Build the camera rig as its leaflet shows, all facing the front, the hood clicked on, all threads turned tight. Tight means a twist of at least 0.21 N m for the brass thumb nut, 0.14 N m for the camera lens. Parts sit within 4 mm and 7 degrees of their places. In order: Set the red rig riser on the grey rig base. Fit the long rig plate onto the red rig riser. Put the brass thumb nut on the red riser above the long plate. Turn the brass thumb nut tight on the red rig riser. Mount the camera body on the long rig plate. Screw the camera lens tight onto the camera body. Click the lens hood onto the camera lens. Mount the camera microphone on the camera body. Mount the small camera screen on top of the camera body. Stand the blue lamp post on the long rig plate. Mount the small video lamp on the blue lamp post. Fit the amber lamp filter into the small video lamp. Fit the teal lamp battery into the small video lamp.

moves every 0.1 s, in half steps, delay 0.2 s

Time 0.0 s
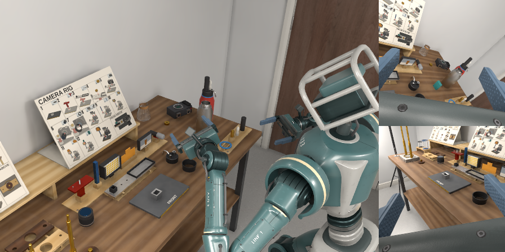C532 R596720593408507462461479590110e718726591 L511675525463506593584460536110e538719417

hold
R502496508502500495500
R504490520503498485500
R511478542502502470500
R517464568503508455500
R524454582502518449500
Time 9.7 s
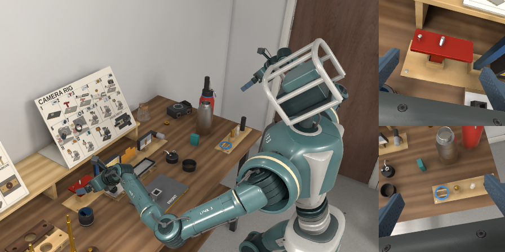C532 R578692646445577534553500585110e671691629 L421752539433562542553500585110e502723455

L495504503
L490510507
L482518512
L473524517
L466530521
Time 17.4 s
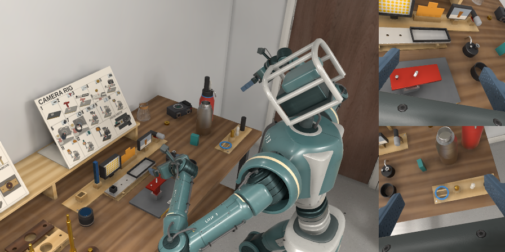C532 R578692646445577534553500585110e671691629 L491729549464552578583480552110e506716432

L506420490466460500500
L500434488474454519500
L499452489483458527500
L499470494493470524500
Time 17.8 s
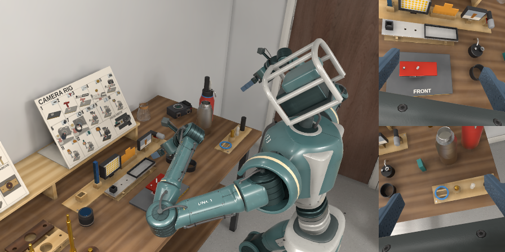C532 R578692646446577534553500585110e671691629 L492711548454569555568487573110e496704449

L498484496498484517500
L499494498
L500498500501498502500
hold
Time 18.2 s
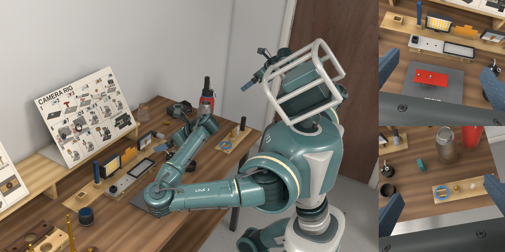C532 R578692646446577534553500585110e671691629 L492705546434563542554501584110e493698463

hold
B500499502
B502494510
B504488521
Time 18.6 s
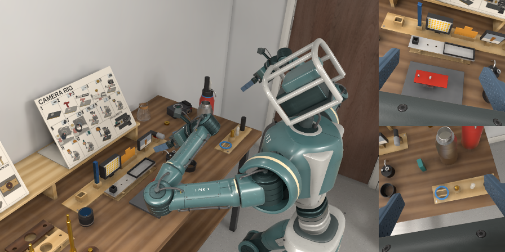C532 R578692646445577534553500585110e671691629 L492705546434562541553500585110e492698463

B507482532
B509477541
B511473549
B512469555
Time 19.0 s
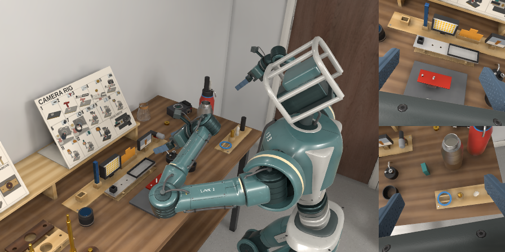C532 R570692649443577530546500589110e665691637 L491705544431562537547500588110e496698461

B513467559
B514466563
B514466563
B514466561
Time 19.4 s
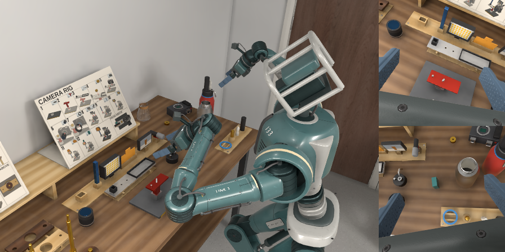C532 R548692655439577520531500595110e646691658 L489705538426562524531500595110e507698457

B513468558
B511471553
B510475546
B508479537
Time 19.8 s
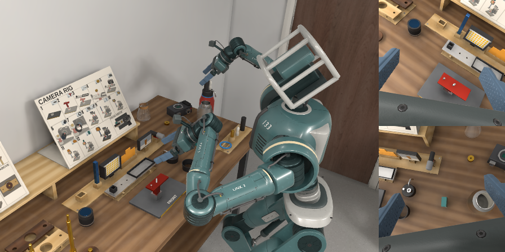C532 R528692657437577510515500599110e620691678 L488705531423562512516500599110e521698455

B506485527
B503491517
hold
hold
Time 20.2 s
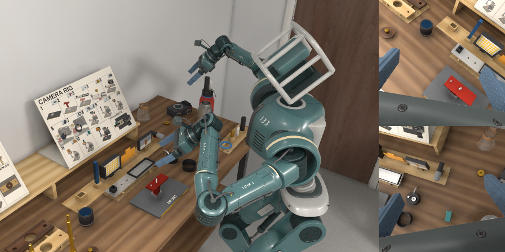C532 R512692656436577502503500600110e602691688 L487705527422562502503500600110e529698455

hold
hold
R500502500500500500462
R500512496496494505500
R496528489491486509500
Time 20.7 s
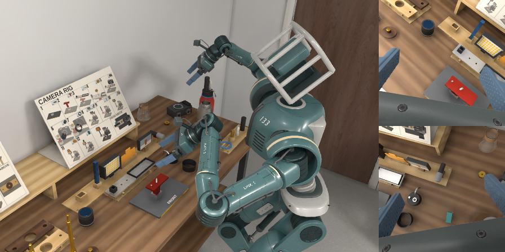C532 R511692656436577502502500600110e600691688 L488705526422562502503500600110e530698454

R492550477483476518500
R488570461474466528500
R478578443469460535500
R469580430469456540500
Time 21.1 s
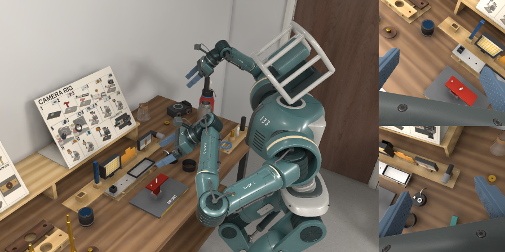C532 R510698653431571490492507599081e605700687 L487705526422562502503500600110e530698454

R460576422473460538500
R452574419479466532500
R449572419490468524500
R449572419502470517500
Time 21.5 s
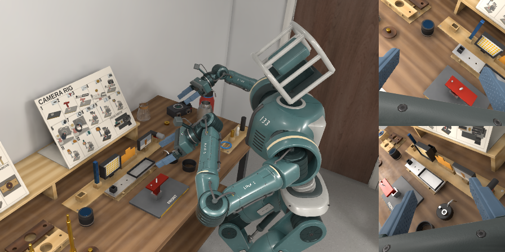C532 R504715639423545455459520589072e614719679 L488705526422562502503500600110e530698454

R450570420513472511500
R451566422519474506500e411516496
R449562423523476501500e403536477
R445558420527478499500e399546461
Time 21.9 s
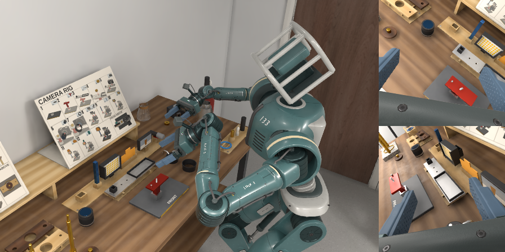C532 R494729624428534439441515579072e602722680 L488705526422562502503500600110e530698455

R439556422527484495500e396546447
R436554421522490490500
R435558422522492486500
R435562426522490481500
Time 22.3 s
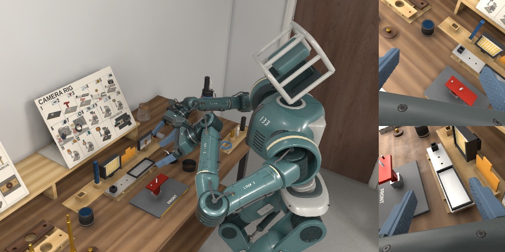C532 R480743605440546435427501568072e581731672 L488705526422562502503500600110e530698455

R440558439525486479500
R449552457529482478500
R465536478528484480500
R478520494522486486500
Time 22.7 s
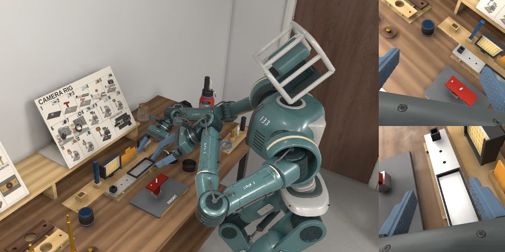C532 R467756588452563438421500561072e559736656 L487705526422562502503500600110e530698455

R489508501514490492500
hold
hold
R498504501
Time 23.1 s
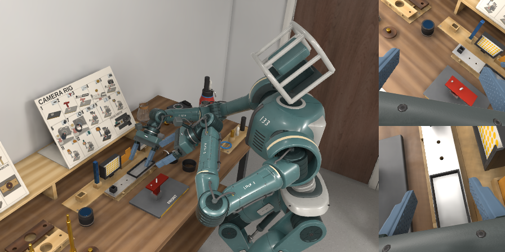C532 R461761585466576445415500552072e547731648 L487705526422562502503500600110e530698455

R495512498500502500500
R488526491
R484534484
R484538479
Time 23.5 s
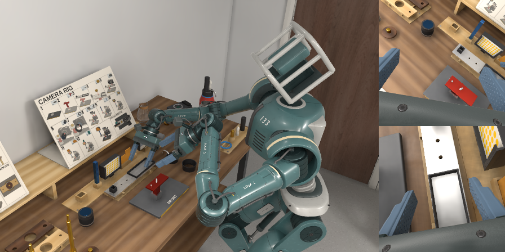C532 R461762585466577445415500552072e546731648 L488705526422562502503500600110e530698454

R484540475
R485534476
R488526482
R492516489
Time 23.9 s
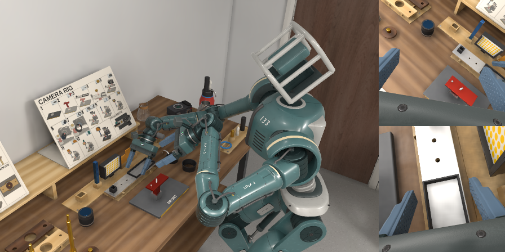C532 R457770581466577445415500553072e544733642 L488705526422562502503500600110e530698454

R496510493
hold
hold
R501500502499502498468
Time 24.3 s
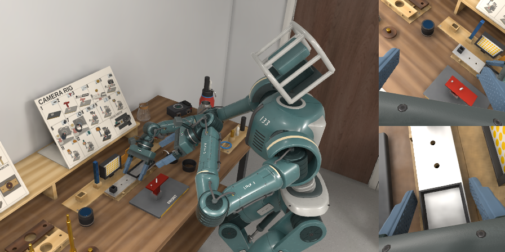C532 R456775578466577446415500553072e543734638 L487705526422562502503500600110e530698454

hold
R500500500500500500500
hold
hold
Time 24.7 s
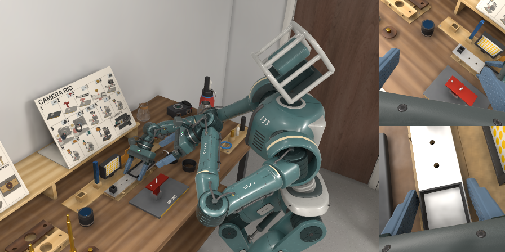C532 R456775578466577446415501553061e543734638 L487705526422562502503500600110e530698454

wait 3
R500494500
R500486500
R502468499502500499500
R509450495501500497500
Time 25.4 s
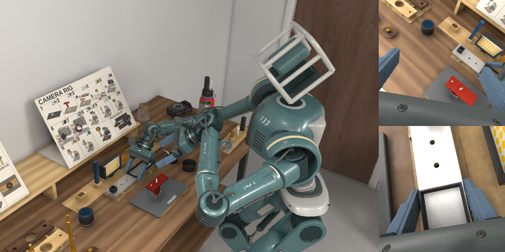C532 R456775578466577446415501553057e543734639 L487705526422562502503500600110e530698454

R525432487500502496500
R542420477502504495500e501492515
R557420471502502499500e508498519
R564430467498500505500e512500523
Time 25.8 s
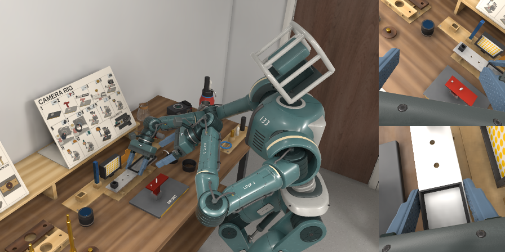C532 R458765577468578447416502554057e542731641 L487705526422562502503500600110e530698454

R552452474497498506500
R534470484497496506500
R517486493
hold
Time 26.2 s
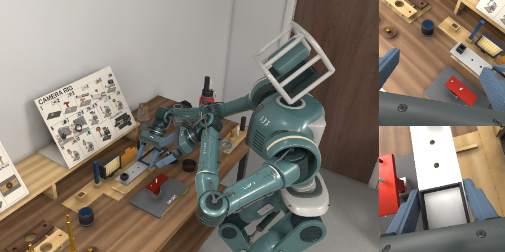C532 R470751570466578447416500554057e544731645 L487705526422562502503500600110e530698454

R502498499
R502498499498500501500
hold
hold
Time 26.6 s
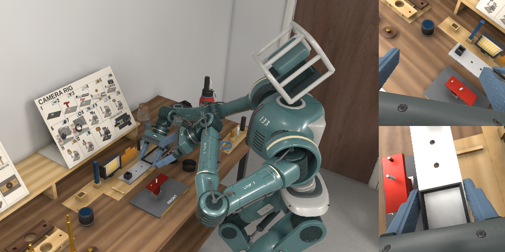C532 R472749569466577446415499553057e545731646 L487705526422562502503500600110e530698454

R506498494
R516498487
R531498477
R541498471
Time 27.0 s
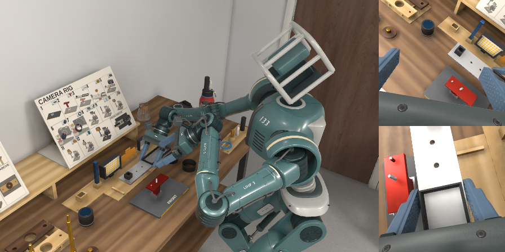C532 R473749569465577446416499554057e545731646 L487705526422562502503500600110e530698454

R549498464
R550498462
R544498467497498499500
R532500476
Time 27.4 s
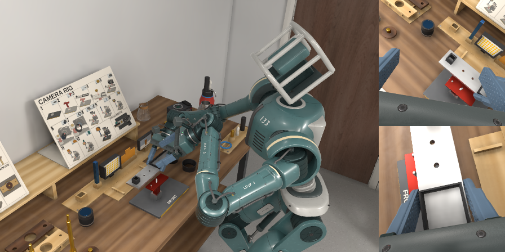C532 R481749563465577446416499554057e546734645 L487705526422562502503500600110e530698454

R518502488
R509504495
R504504498
R502506499
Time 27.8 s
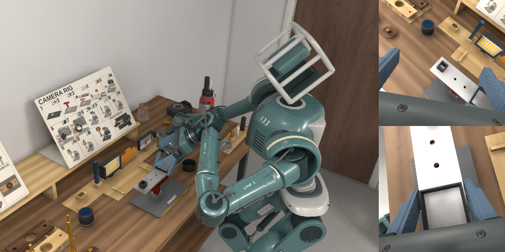C532 R488750557466576445415500553057e548736644 L487705526422562502503500600110e530698455

R500510500
R500516500
R500520500
R500522500
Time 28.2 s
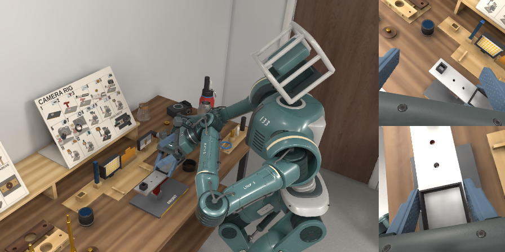C532 R488752557466576445415500553057e548736644 L487705526422562502503500600110e530698454

R501516502
R501506502
R500500500
R500500500
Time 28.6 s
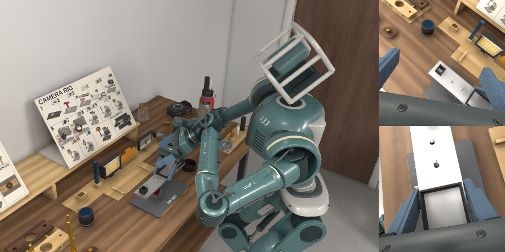C532 R488756557466576445415500553057e550738644 L487705526422562502503500600110e530698454

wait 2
R500502500500502500512 L494494497497504506500
R500500500 L485488490494510515500
R502496504 L478474480491522521500
R506488511 L476462472489534522500
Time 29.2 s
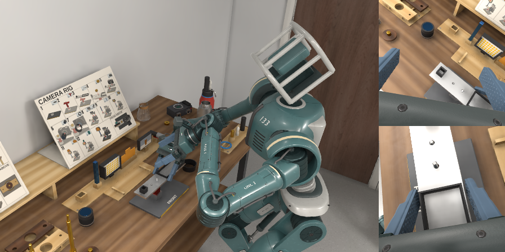C532 R488757557466576445415500553066e550738644 L486704526420560503505502600110e531698454

R511474521503500501500 L484448466492540514500
R515462535506500499485 L500440462497540499500
R510458556519498492500 L519430460501526481500
R501462577534498484500 L536424462502512467500
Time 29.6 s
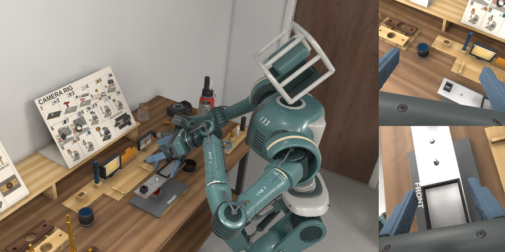C532 R490753560465577446415499553068e551737646 L483695519416551520529510595110e541695441

R488476600550496480500 L542426468500498462500
R482490617562496480500 L541436471498486462500
R480502627564494484500 L532454480495484471500
R480510631558494489500e486440528 L521472489497488481500
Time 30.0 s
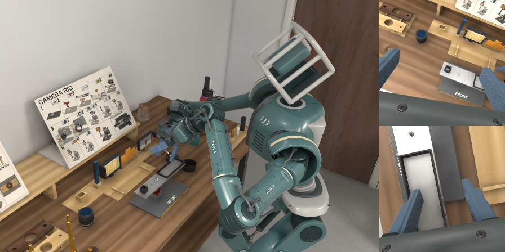C532 R489746578476592470414494551054e544726651 L490679511431568525536502593110e546685436

R483520632548492492500e507452542 L509488495498492492500
R485522631540492494500
R487522630532490496500 L500500500
R488520625525490496500
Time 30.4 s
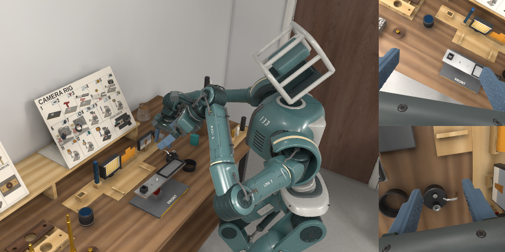C532 R486748607485599507411483542054e541714657 L494674509438576519528500596110e542678440

R493518625516492491500
R497516624508492489500
R500518625500492488500
R501518623496492489500
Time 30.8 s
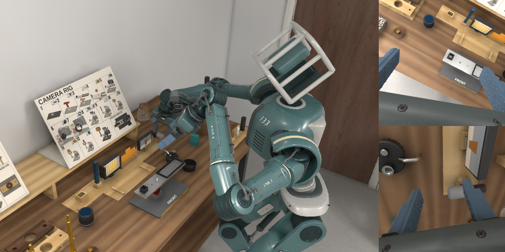C532 R484752631488597521408481534054e548709666 L494674509438576518528500596110e542678440

R503520619492494489500
R505522618489496488500
R503522619485500490500
R502522617483502493500
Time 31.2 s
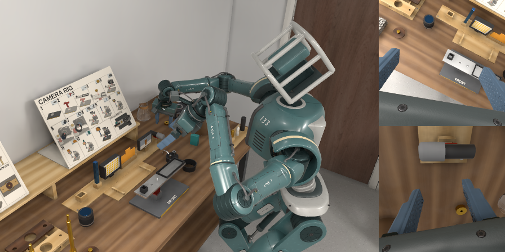C532 R485757661497599517405492529054e557706674 L494674509438576518528500596110e542678440

R503520610483502498500
R504516596487504500500
R503510569489504501500
R501506543494502501500
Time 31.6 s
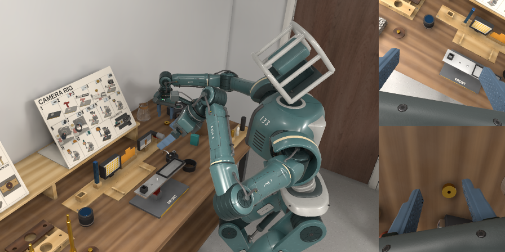C532 R486761683501600505405499530054e561704677 L494674509438576518528500596110e542678440

R499504519
hold
R500500500500500500500
hold
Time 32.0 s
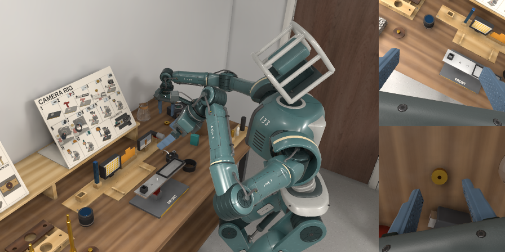C532 R487762694500600500405500532054e560704676 L494674509438576518528500596110e542678440

hold
R502508499
R504520500
R504538500
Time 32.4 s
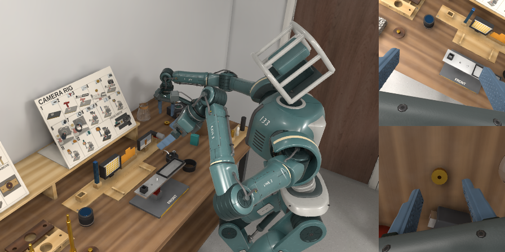C532 R487762694500600500405500532054e560704676 L494674509438576518528500596110e542678440

R504552500
R504554498
R503548501
R500534500
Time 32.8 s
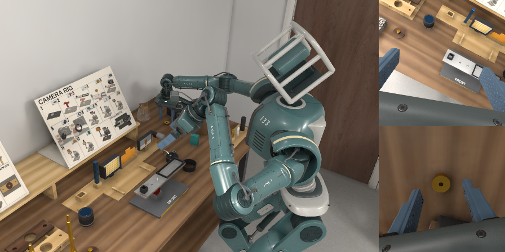C532 R488770694500600500405500532054e560707676 L494674509438576518528500596110e542678440

R500520500
hold
hold
R500500500500500500460
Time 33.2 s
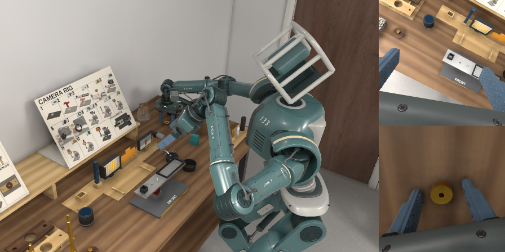C532 R488777694500600500405500532054e559709674 L494674509438576518528500596110e542678440

R500500500500500500460
R500500500500500500460
R500500500500500500466
hold
hold
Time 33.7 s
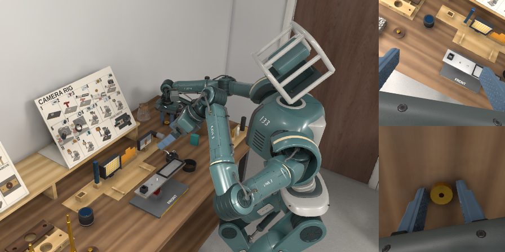C532 R488777694500600500405500532035e559709674 L494674509438576518528500596110e542678440

hold
hold
R500494500
R499486498
R498472492500496500500
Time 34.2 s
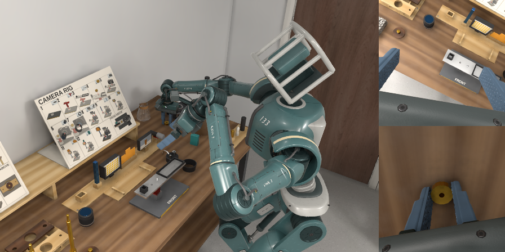C532 R488777694500600500405500532026e559709674 L494674509438576518528500596110e542678440

R496460480500490500500
R491452455498478501500
R487450430498464501500
R485450406498452501500
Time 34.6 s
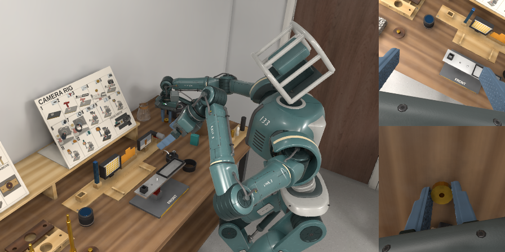C532 R487772692500600500404500529026e560707675 L494674509438576518528500596110e542678440

R486450390499444503500
R487454384497440504500
R489456383497442504500
R490460380498442505500
